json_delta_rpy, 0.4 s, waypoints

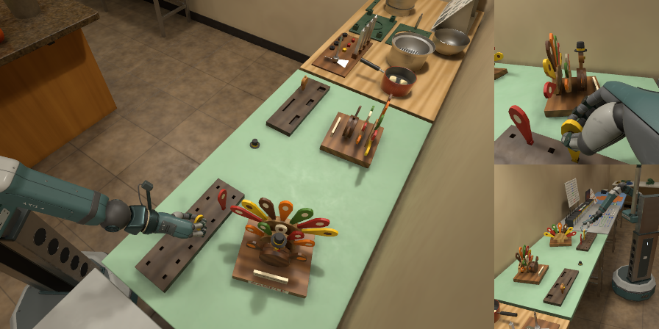R -79 724 123, -57 39 -73, 56 83 0, 16, tips 15 31 124, 21 62 126, 4 63 125. Base. Camera 315 871 920, -60 -1 -80, -2 100 1

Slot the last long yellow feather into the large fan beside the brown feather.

{"arm": {"position": {"x": -0.1, "y": 0.1, "z": 0.1}, "rotation": {"roll": 0.0, "pitch": -0.1, "yaw": -0.1}, "grip": 0.03, "thumb": {"thumb_x": 0.1, "thumb_y": 6.2, "thumb_z": 0.1}, "index": {"index_x": 0.0, "index_y": -9.8, "index_z": -0.8}, "middle": {"middle_x": 0.0, "middle_y": -6.5, "middle_z": 0.1}}}
